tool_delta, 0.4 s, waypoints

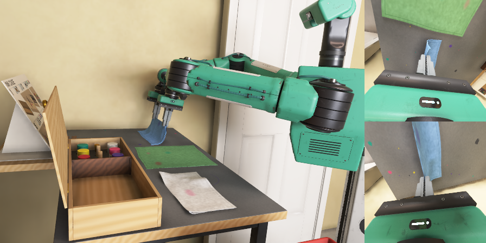R -120 265 1399, -17 98 -6, -92 -18 -35, 2. L -60 265 1243, -18 98 -6, -92 -19 -36, 2. Base. Camera 351, 1 20 98, 100 -6 0

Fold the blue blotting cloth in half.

R500479516495500500502 L500479515496500500502 B500500500
